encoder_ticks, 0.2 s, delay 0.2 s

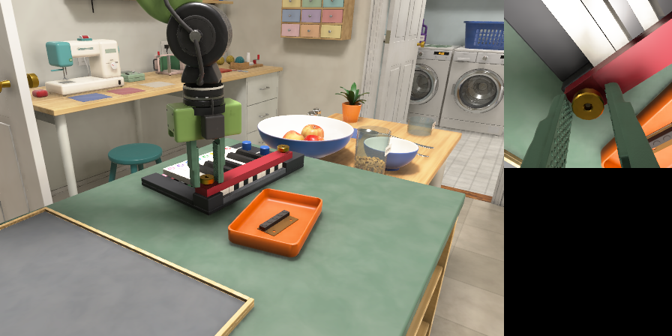R joints -2 33 109 0 38 -119, 794 31 889, 0 0 -100, 85 52 0, 32. Torso joints 531. Camera 910 -559 1158, -6 93 -37, 100 7 1
2021,2423,3288,2051,2480,690,32,531

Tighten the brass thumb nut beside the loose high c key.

2021,2424,3287,2051,2482,256,32,531
